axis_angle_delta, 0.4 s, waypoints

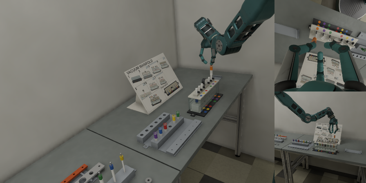R 588 -173 248, 0 0 -100, -25 97 0, 27, tips 0 -22 152, 19 11 153, -19 11 153. Base. Camera -405 653 674, 86 -29 -41, -38 -91 -15

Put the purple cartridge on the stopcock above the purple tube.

position: -6.2 13.2 -1.8; rotation: 0.01 0.02 1.00 10.9; gripper: 2.7; thumb: 0.0 0.0 0.0; index: 0.0 0.0 0.0; middle: 0.0 0.0 0.0
base: 0.0 0.0 0.0
